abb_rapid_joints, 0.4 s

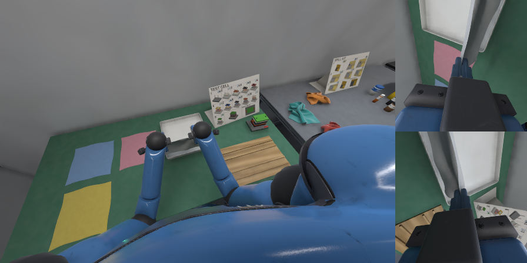R joints -15 4 127 -7 -103 -79, 500 -131 982, 47 0 -88, 88 0 47, 3. L joints -28 8 121 -13 -104 -68, 503 50 983, 47 0 -88, -88 -1 -47, 2. Torso joints 697. Base. Head -17 54. Camera 99 -22 1613, 56 -17 -81, -30 -95 0
T_ROB_R: MoveAbsJ [-14.9,3.8,126.7,-7.0,-103.2,-78.6], vmax, fine, tool0;
T_ROB_R: g_MoveTo 2.6;
T_ROB_L: MoveAbsJ [-27.6,8.3,120.9,-13.1,-103.6,-67.7], vmax, fine, tool0;
T_ROB_L: g_MoveTo 2.4;
Set_torso [697.0];
Set_base [0.0,0.0,0.0];
Set_head [-17.3,54.5];

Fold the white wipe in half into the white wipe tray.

T_ROB_R: MoveAbsJ [-9.1,9.6,118.8,-4.4,-98.8,-83.1], vmax, fine, tool0;
T_ROB_R: g_MoveTo 5.0;
T_ROB_L: MoveAbsJ [-27.7,15.5,110.4,-13.9,-98.2,-67.4], vmax, fine, tool0;
T_ROB_L: g_MoveTo 4.5;
Set_base [0.1,0.2,0.0];
